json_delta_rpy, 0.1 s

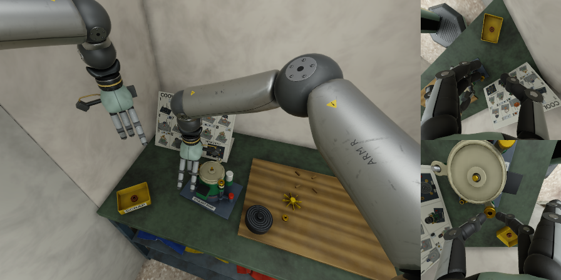R 570 55 1037, -1 1 -100, -97 23 1, 16, tips 0 -17 145, 23 99 133, 0 16 147, -23 99 132. L 588 251 1225, 0 0 -100, 87 49 0, 35, tips 0 27 145, 23 -26 146, 0 -26 146, -23 -103 129. Base. Head -1 45. Camera 138 0 1619, 70 -1 -71, -2 -100 0

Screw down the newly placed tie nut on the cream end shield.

{"right": {"rotation": {"roll": 0.2, "pitch": -0.1, "yaw": 11.2}, "grip": 0.13}}
